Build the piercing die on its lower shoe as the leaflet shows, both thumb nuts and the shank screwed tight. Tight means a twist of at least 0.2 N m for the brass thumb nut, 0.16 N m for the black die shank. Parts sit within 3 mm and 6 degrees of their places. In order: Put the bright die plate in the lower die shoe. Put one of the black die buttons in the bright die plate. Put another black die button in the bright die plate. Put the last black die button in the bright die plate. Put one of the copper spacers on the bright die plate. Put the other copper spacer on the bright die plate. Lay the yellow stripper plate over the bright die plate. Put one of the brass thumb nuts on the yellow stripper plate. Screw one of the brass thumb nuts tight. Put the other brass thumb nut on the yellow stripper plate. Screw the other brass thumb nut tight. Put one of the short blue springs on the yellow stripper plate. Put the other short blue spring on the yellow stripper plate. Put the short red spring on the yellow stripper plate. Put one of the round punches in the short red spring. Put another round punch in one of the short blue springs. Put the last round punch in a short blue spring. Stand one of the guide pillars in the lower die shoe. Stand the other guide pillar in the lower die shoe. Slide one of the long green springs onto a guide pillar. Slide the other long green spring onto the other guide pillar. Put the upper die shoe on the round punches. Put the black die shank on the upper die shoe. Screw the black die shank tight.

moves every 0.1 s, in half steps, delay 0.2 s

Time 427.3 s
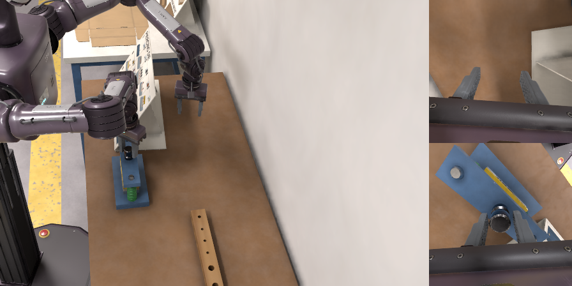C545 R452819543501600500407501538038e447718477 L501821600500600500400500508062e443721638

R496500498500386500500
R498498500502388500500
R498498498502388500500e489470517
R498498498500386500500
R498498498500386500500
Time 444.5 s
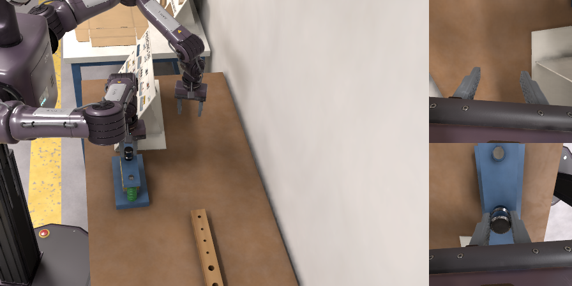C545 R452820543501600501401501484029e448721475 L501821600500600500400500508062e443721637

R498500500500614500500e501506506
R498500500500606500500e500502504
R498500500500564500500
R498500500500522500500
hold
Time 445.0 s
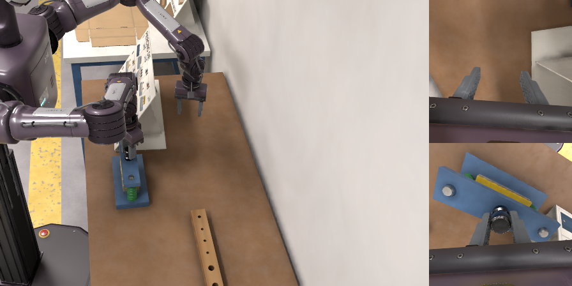C545 R452820543500600500443501582029e448722475 L501821600500600500400500508062e443721637

hold
R498500500500494500510
R498500500500484500509
R498500500500446500500
R498500500500404500500e497472508
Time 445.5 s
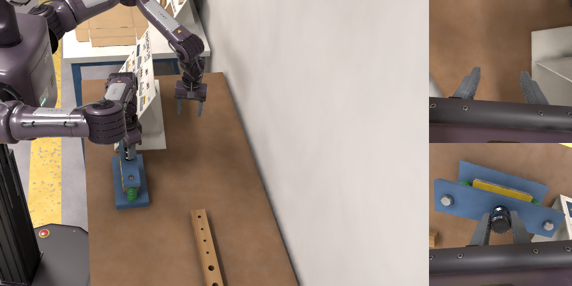C545 R452820543500600500446501584029e448722475 L501821600500600500400500508062e443721637

R498500502500386500500
R500498500500386498500
R498498496500388500500e491464515
R496498496500386500500
R496498496502386500500
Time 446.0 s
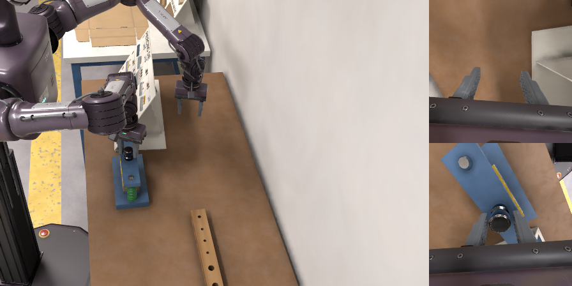C545 R452820543501600500401501517038e447716478 L501821600500600500400500508062e443721637

R498498498502386500500e491472515
R498498498500388500500
R498498498500388500500e486466527
R498500498500386500500
R498498498500386500500
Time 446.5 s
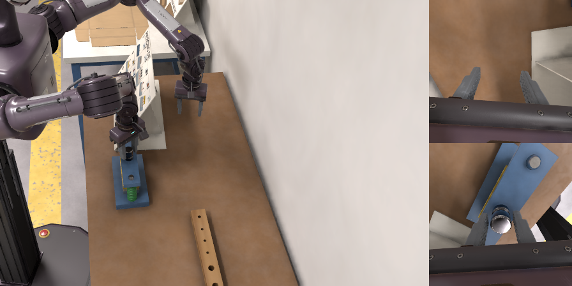C545 R452820543500600501440500420038e444706482 L501821600500600500400500508062e444721637

R498498498502388500500e484470528
R496498498502388500500
R496498496500386500500e493490515
R498500496500386500500e502506500
R500500498502388500500e502506500
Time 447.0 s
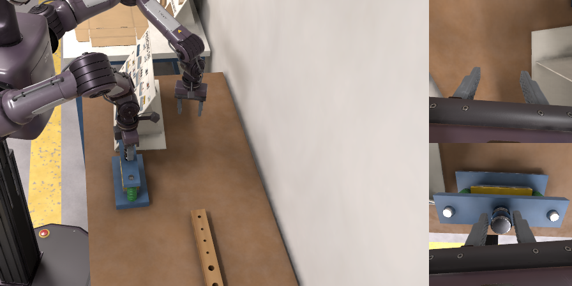C545 R452820543499600500543501410038e439697490 L501821600500600500400500508062e444721637

R500498498502388500500e500500504
R498498498500386500500e502502504
R496498498500386500500e506510499
R496500498500388500500e504508498
R498500498502386500500e500502504
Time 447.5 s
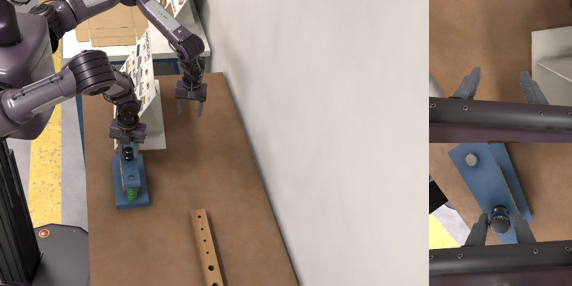C545 R452820543499600499600501497038e439697490 L501821600500600500400500508062e444721637

R498498498500386500500e500502502
R498498498500396500500
R498500498500436500500
R498498498500478500500
hold
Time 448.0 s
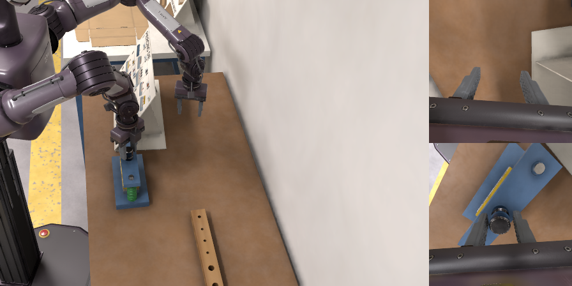C545 R452820543500600499551501586038e439697491 L501821600500600500400500508062e444721637

hold
R498498498500504500462
R498498498500516498500
R498500498500552498500
R496500498502590500500
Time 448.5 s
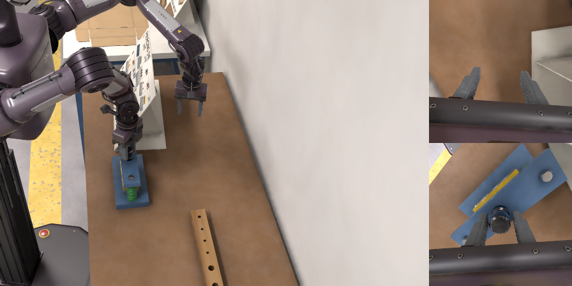C545 R452820543500600499543501590038e438696492 L501821600500600500400500508062e444721637

R496500498502608500500
R498500498500610500500
R498500498500610500500
R498500498500610500500
R498500498500610500500
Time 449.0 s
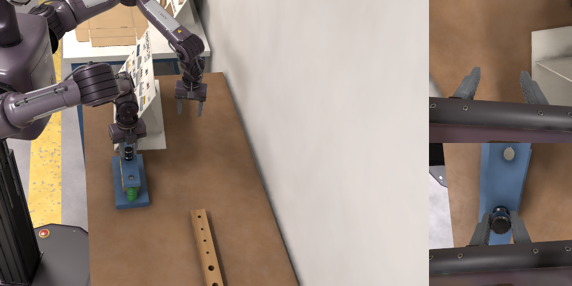C545 R452820543499600499595501531030e443703485 L501821600500600500400500508062e444721637

R496500498500610500500e511530483
R496500498500610500500
R496500498500610500500
R496500498500610500500
R496500498500610500500
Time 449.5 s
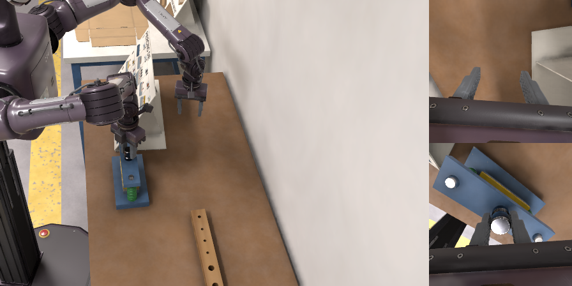C545 R452820543499600500573500432030e446712479 L501821600500600500400500508062e443721637

R496500500500610500500
R496500500500610500500e505530489
R496500500500610500500e503522494
R496500500500610500500e500502502
R496500500500610500500e500500504
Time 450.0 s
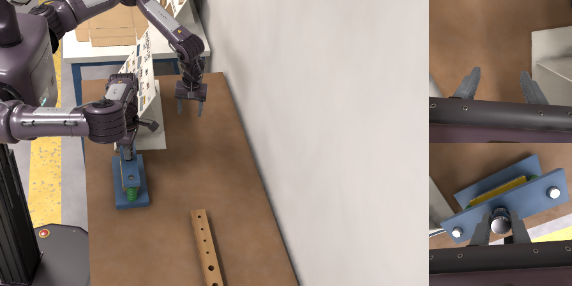C545 R452820543500600501466500406030e448723475 L501821600500600500400500508062e443721637

R496500500500610500500e500498504
R496500502500610500500e502502500
R496500502500610500500e501500506
R498500502500612500500e501502506
R498500500500604500500e500498502
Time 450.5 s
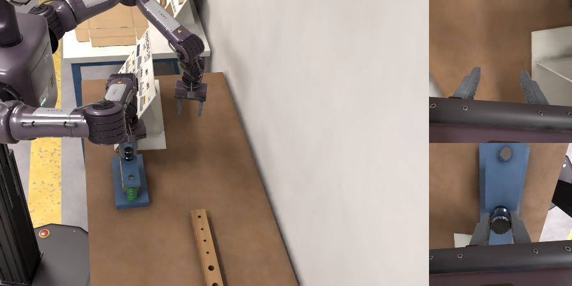C545 R452820543500600500401500484030e448722475 L501821600500600500400500508062e443721637

R498498498502564500500
R498498498502524500500
hold
hold
R496500496500528498500e500502504
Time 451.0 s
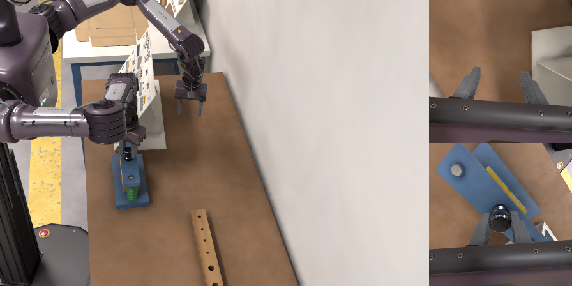C545 R452820543500600500410500543030e448722475 L501821600500600500400500508062e443721637

R496500496498550498500
R498500498500536500500
hold
R498500498500504500500
hold
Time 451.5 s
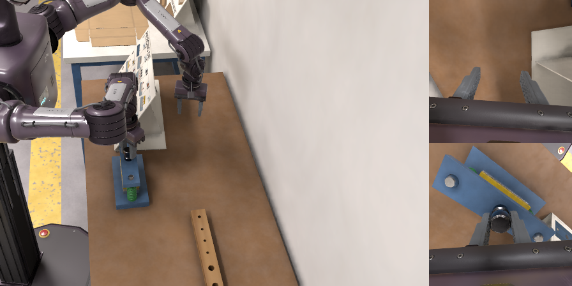C545 R452820543501600500422501562030e448723475 L501821600500600500400500508062e444721637

R496500498500502500530
hold
hold
hold
R498498498
hold
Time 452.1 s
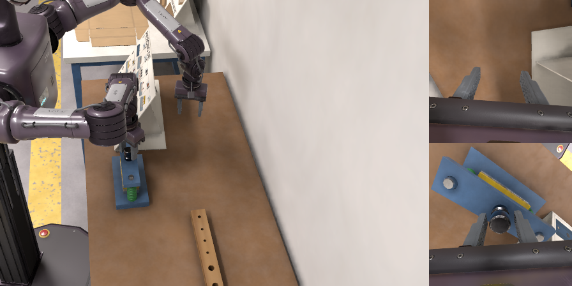C545 R452820543500600500423500563049e448723475 L501821600500600500400500508062e444721637

hold
R498490498e498488502
R498482498e496474502
R498468498e494466501
R497456490500498498500e491462493
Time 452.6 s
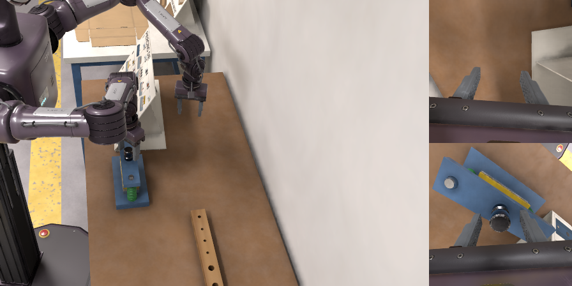C545 R452819543500600500423500564060e448722475 L501821600500600500400500508062e444721637

R494446454500484500500e484460453
R490442413500468500500e470456414
R488454385500458500500e458464391
R484470373500452502500e445472384
R484480371500452502500e436482387
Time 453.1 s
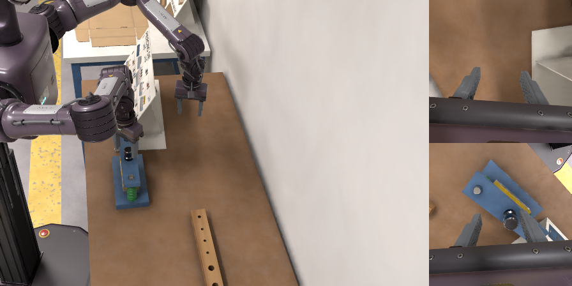C545 R451806530501600500413501550060e444711465 L501821600500600499400500508062e444721637

R485482381500454500500e429490398
R487488405498464500500
R492494434498474500500
R497496466498486500500
hold
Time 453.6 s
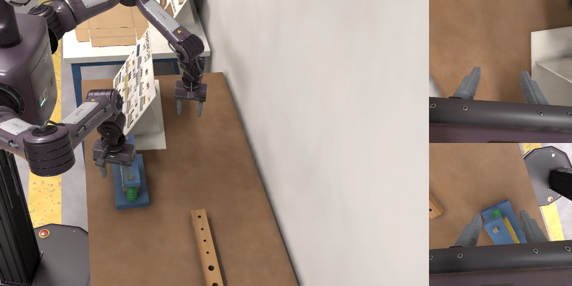C545 R448801499500600501401500512060e426706435 L501821600500600500400500508062e443721637

R498500500
hold
hold
hold
hold
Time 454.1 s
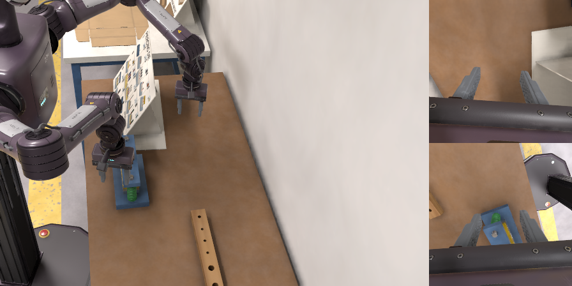C545 R448801497500600500400500508060e423707432 L501821600500600500400500508062e444721637

hold
hold
hold
hold
hold
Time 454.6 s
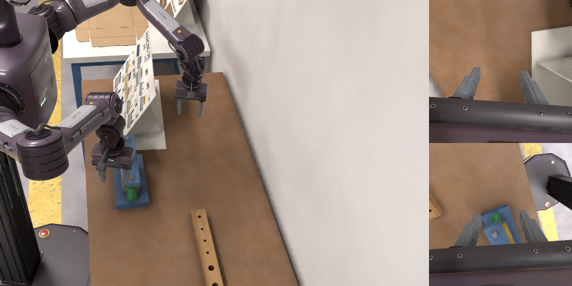C545 R448801497500600500400500508060e423707432 L501821600500600500400500508062e443721637

hold
hold
hold
